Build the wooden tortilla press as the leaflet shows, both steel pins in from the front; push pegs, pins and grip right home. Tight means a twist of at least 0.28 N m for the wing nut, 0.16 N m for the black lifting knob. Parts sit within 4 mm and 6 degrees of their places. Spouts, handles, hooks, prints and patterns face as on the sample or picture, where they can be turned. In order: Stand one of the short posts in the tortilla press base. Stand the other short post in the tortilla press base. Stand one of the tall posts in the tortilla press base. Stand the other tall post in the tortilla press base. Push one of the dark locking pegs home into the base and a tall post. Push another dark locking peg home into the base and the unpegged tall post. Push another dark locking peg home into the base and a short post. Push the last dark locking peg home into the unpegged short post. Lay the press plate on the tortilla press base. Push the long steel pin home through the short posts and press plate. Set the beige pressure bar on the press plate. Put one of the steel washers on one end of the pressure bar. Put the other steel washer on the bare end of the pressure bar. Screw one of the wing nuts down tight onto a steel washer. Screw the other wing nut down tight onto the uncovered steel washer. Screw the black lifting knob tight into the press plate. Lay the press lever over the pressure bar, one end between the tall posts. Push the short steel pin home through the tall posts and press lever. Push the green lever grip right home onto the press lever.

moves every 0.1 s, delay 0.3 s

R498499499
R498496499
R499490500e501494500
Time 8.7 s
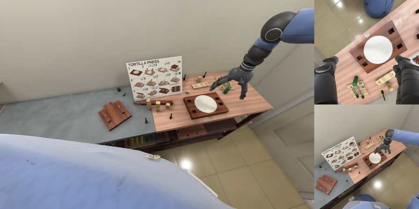C555 R608624362500600501412499547152t500408677i515590678m485590678e662502274 E527555

R499482500e501485501
R498476499e501479500
R498473499e501479499
R498472500e501479499
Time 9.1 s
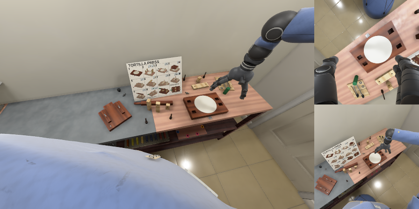C555 R608623362499600501412499547152t500408677i515590678m485590678e662503274 E527555

R498476500e501480500
R499478499e501481500
R499478499e501482500
R498481499e501484501
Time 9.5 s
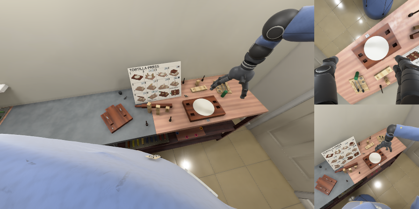C555 R608622362499600501412499547152t500408677i515590678m485590678e662502274 E527555

R498488499e501488502
hold
hold
hold
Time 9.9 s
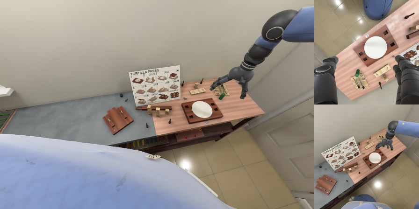C555 R608623362500600501412499547152t500408677i515590678m485590678e662502274 E527555

hold
hold
B500499502
R498498500 B500496509
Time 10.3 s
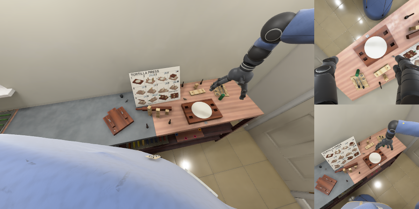C555 R608624362500600501412499547152t500408677i515590678m485590678e662502274 E527555

B500492519
B500487530
B501483541
B501478551
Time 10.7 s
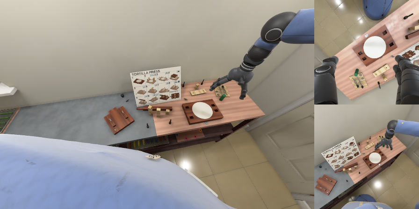C555 R608624362500600501412499547152t500408677i515590678m485590678e662502273 E527555

B501475559
B502473566
B502470570
B502468574
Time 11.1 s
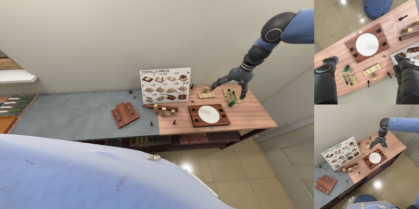C555 R608624362499600501412499547152t500408677i515590678m485590678e662502270 E527555

B503468577
B503468576
B502469574
B502471569
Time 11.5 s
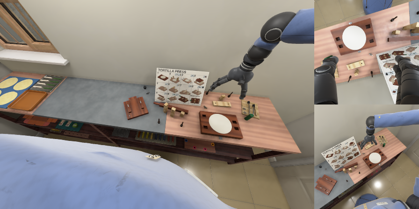C555 R608624362499600501412499547152t500408677i515590678m485590678e662502270 E527555

B502473564
B501475558
B501479549
B501484539
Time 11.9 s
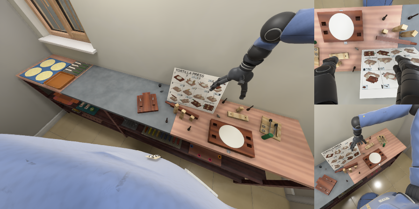C555 R608624362500600501412499547152t500408677i515590678m485590678e661502270 E527555

B501488529
B500493517
hold
hold
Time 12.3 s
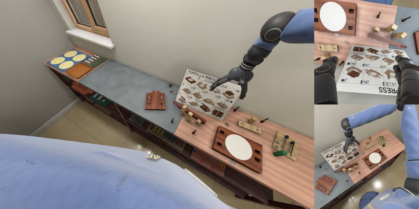C555 R607624362500600501412499547152t500408677i515590678m485590678e661501273 E527555

hold
hold
hold
E497500
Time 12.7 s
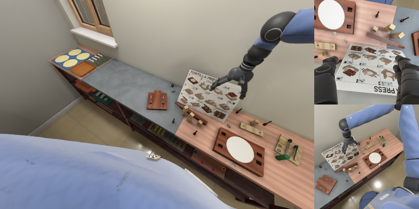C555 R608624362500600501412499547152t500408677i515590678m485590678e662501274 E527555

E481498
E453495
E420491
E390488
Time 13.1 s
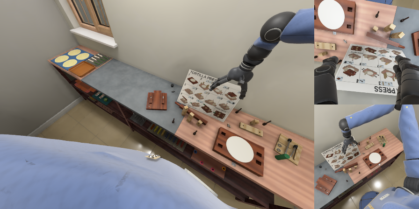C555 R607624363499600501411499546152t500408677i515590678m485590678e661502275 E527555

E371486
E365486
E373486
E394489
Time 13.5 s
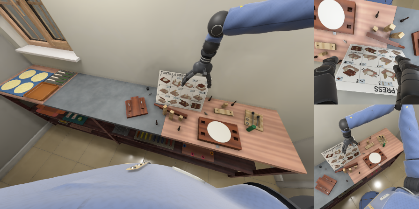C554 R565624388499600501402499519152t500408677i515590678m485590678e642502320 E510553

E426492
hold
hold
hold
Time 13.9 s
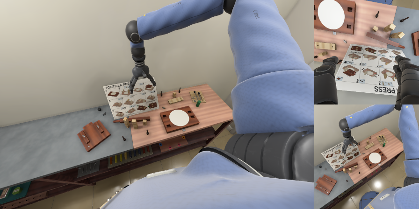C550 R462626398499600500408499460152t500408677i515590678m485590678e565504387 E476549

hold
hold
hold
hold
R500505494500503500500t500507500i500493500m500493500
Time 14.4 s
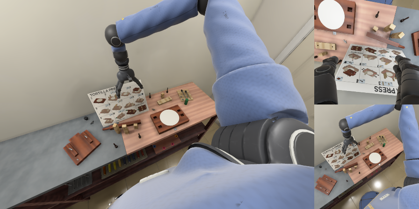C549 R446626394499600500413499451152t500408677i515590678m485590678e549504392 E470549

R501513489500506500500t500512500i500488500m500488500
R502517487500508500500t500511500i500489500m500489500
R502517487500508500500t500509499i500490499m500490499
R502516487500508500500t500507499i500489499m500489499
R502517487500508500500t500506500i500489500m500489500
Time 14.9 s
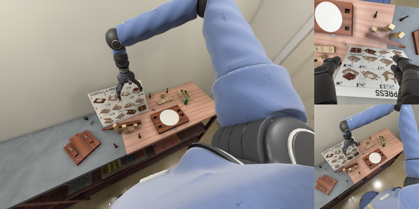C549 R447630392499600500410499457140t500418677i515580679m485580679e549506393 E470549

R501516487500508500500t500506500i500488500m500488500e497511503
R501517487501508500500t500507500i500488500m500488500
R501517487500508500500t500508500i500488500m500488500
R502516487500508500500t500508500i500488500m500488500
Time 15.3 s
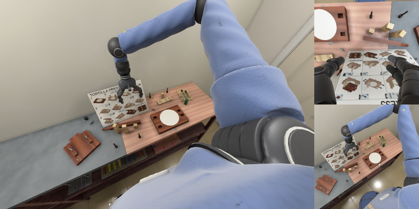C549 R448638387499600500405499469118t500427677i515567678m485567678e549512395 E470549

R502516487500508500500t500509500i500488500m500488500
R501517487500508500500t500509500i500488500m500488500
R501517487500508500500t500510500i500488500m500488500
R502517487500508500500t500510500i500488500m500488500e496512502
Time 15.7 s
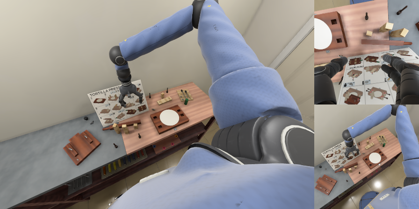C549 R448646382500600500402500481093t500436677i515552678m485552678e547517396 E470549

R502516487500508500500t500510500i500488500m500488500
R501516487500508500500t500512500i500495500m500495500
R501517487500508500500t500512500i500495500m500495500
R502517487500507500500t500512500i500497500m500497500
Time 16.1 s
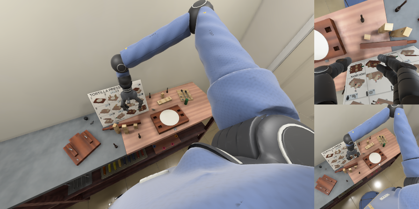C549 R449654377500600500400500494067t500448677i515538678m485538678e545522397 E470549

R502517487500507500500t500501500i500499500m500499500
R501516487501508500500t500507498i500492498m500492498
R501516487501508500500t500504500i500499500m500499500
R501517487500508500500e495513501
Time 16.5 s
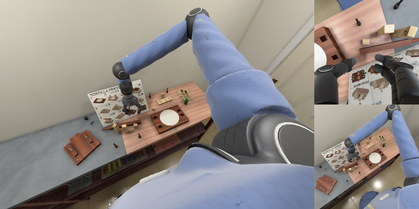C549 R450663371500600500400500506046t500463677i515532678m485532678e543528399 E470549

R502516488500508500500t500502500i500499500m500499500
R502515489500507500500t500502500i500501500m500501500
R501513490500505500500
R501511492500504500500
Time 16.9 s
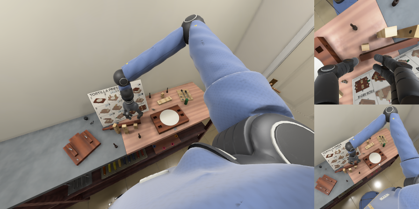C549 R450670366500600500402500518041t500466677i515529678m485529678e540534399 E470549

R501510493500504500500
R500509495500503500500
R500506497
hold
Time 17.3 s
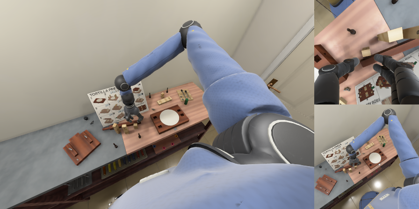C549 R451676363500600500404500526039t500468676i515530678m485530678e539539400 E470549

hold
hold
hold
R499498498
R499497497
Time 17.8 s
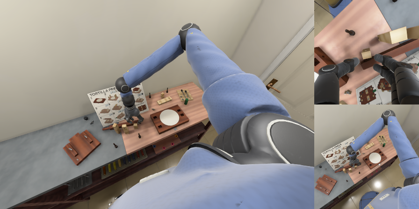C549 R451679362500600500404500528039t500468676i515530678m485530678e538542400 E470549

hold
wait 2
R499505498
R499512498
R500515498e501510501
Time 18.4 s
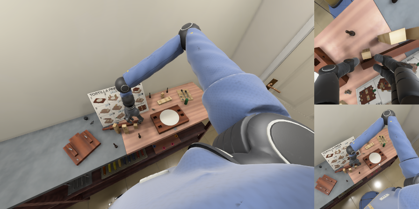C549 R451678362500600500404500528039t500468676i515530678m485530678e538542400 E470549

R500515499501501501500e501510500
R500513498
R501510497
R500504499
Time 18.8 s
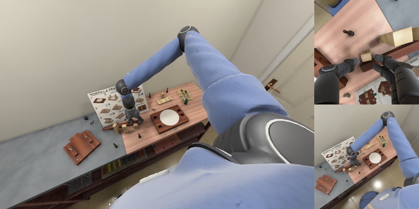C549 R451684362500600499404500528039t500468676i515530678m485530678e537545400 E470549

hold
hold
Rt500504500i500497500m500497500
Rt500512500i500489500m500489500
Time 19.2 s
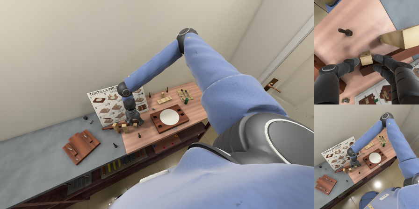C549 R451687362499600500404499529039t500468676i515530678m485530678e537547400 E470549

hold
Rt500510500i500489500m500489500
Rt500506497i500495498m500497498
Rt500517492i500486494m500491495
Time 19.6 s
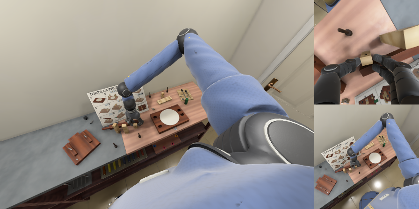C549 R451687362499600500404499529026t500475677i515524678m485524678e537547400 E470549

Rt500527486i500478490m500484492
Ri500475490
Rt500523489i500470488m500489496
Rt500520491i500467487m500495499
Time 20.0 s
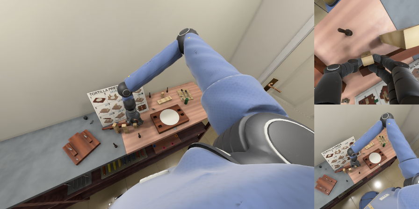C549 R451687362499600500404499529016t500481675i515525678m485514674e537547400 E470549

Rt500521491i500465486
hold
hold
R500489499
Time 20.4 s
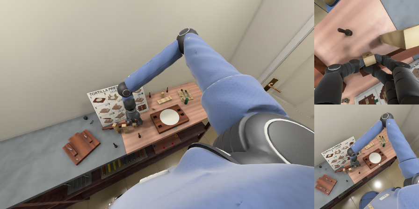C549 R451687362499600500404499529007t500485674i515527679m485502670e537547400 E470549

R503480501499499500500e511486501
R514480506499496501500e528485501
R525485512499494503500e544488500
R535489517498492503500
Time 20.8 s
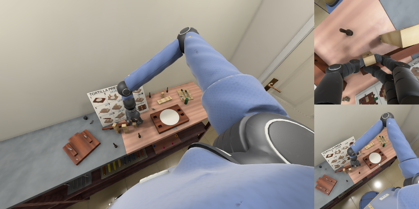C549 R452684362499600500404499529007t500485674i515527679m485502671e537546400 E470549

R540488521498491503500
R541491520498490504500
R540490521498490504500e564495488
R540491520499490504500e561495485
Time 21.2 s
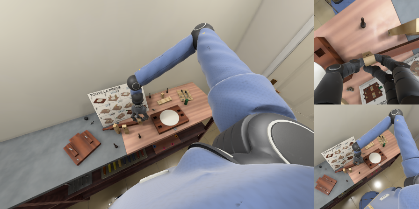C549 R464680369496600498402496518007t500485674i515527679m485502671e554542400 E470549

R538492519499491504500e557498483
R534494518499492503500e548499484
R527498514499494502500t500520491i500464485m500498499e540508486
R516505508500496501500e529520490
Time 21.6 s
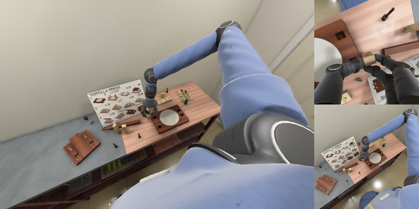C549 R482676378489599494401490503007t500485674i515527679m485502671e582539394 E470549

R507511503500498501500
R502508500
hold
hold
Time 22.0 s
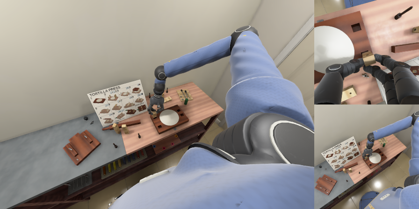C549 R492677384487599492401486495007t500484675i515527679m485501670e599542388 E470549

hold
R500498498500500499500
R500500499500500498500
R499503499500500498500
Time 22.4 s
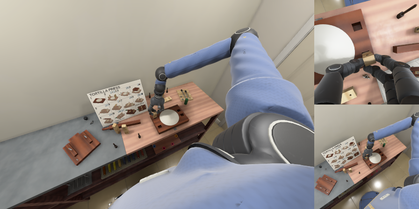C549 R493678384486599492401486495007t500484675i515527679m485501670e601544388 E470549

R499504498500500498500
R499503498
R499503499
R500503499
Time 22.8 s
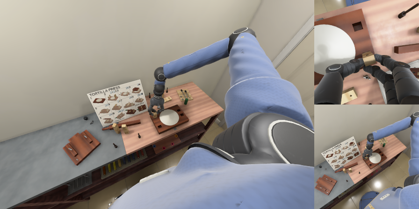C549 R493679384489599492401488495007t500484675i515527679m485501670e599544388 E470549

R500504498
R500506498
R500507498t500519491i500464484
R500509498
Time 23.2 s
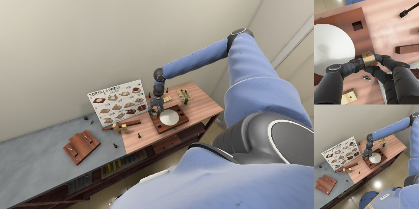C549 R493681384489599492401489495007t500484674i515527679m485501670e597545389 E470549

R500510498
R500510497
R501510497
R501510497
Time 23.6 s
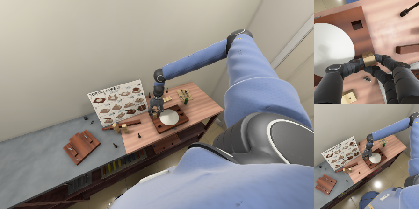C549 R492682384489599492401489495007t500485674i515527678m485501670e597546390 E470549

R500510497500500500500
R500510498
R500509498t500518492i500464484
R500510497
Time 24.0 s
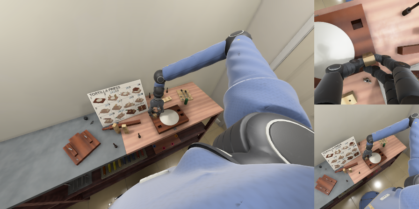C549 R492684384489599492401489495007t500484674i515527678m485501670e597547390 E470549

R500510497
R500510497e496503502
R500510497e497502501
R500509497t500524488i500471490e497505501
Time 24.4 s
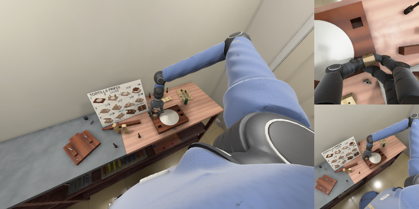C549 R492687384489599492401488495007t500484674i515526678m485501670e596549390 E470549

R501509497e500506500
Re500506500
hold
hold
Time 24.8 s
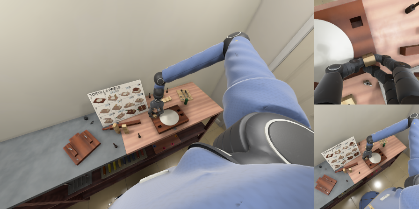C549 R492688385489599492401488495006t500485674i515527678m485501670e595549391 E470549

R500503497
R500499498t500516493i500476493m500499500
R500499498t500505498i500491498
Rt500499500i500500499m500501500
Rt500498500i500502500m500502500
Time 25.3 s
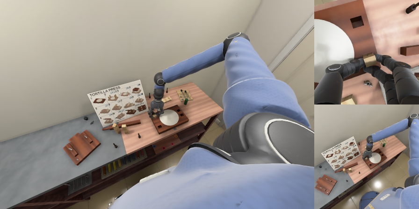C549 R493689384489599492401488495006t500486673i515529679m485501670e595549390 E470549

Rt500497500i500502500m500504500
Rt500496500i500503500m500505501
Rt500485502i500508499m500524505
Rt500481503i500506499m500526506
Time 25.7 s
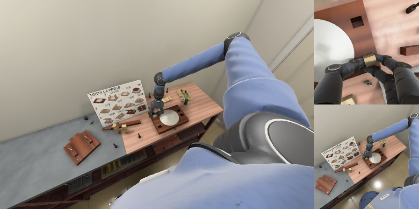C549 R493689384489599492401488495010t500484673i515531679m485502670e596549390 E470549

Rt500479504i500501499m500521505
Rt500482504i500496500m500510503
R501500499t500484504m500504502
R501495499t500486503i500497500m500502501
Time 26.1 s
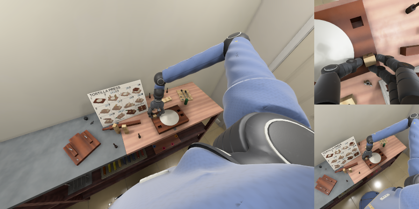C549 R493688384489599492401489495031t500475674i515537679m485521675e596549390 E470549

R501488498t500488502
R502485498m500501500
R500485498t500505500
R499490498t500510499
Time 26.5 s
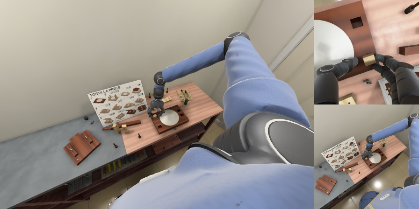C549 R493687384489599492401489495046t500463677i515533678m485531678e596548390 E470549

Rt500510499
R499499499
hold
R500498501t500503500i500498500m500498500
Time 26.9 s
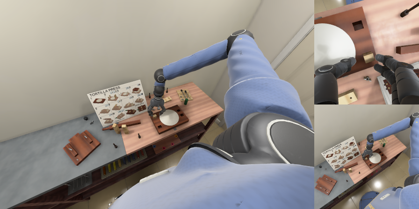C549 R493682384489599492401488495049t500461677i515533678m485532678e598546389 E470549

R502496509501499499500t500505499i500496499m500496499
R504493520501497499500t500501500i500499500m500499500
R506491532501496499500t500501500i500499500e502492499
R509489541502495499500t500499500e500489499
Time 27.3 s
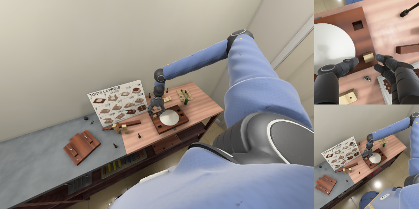C549 R493682384489599492401489495044t500466677i515533678m485532678e598546389 E470549

R510490546503495498500
R510492547503495498500
R510494548502494498500
R510497548502494498500e489495504
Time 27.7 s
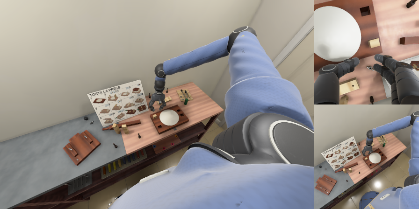C549 R496678398491599493401490489040t500468676i515531678m485530678e598542389 E470549

R510498547503495497500
R511498548503495497500
R510498548503495498500
R511498548503495498500e482498506
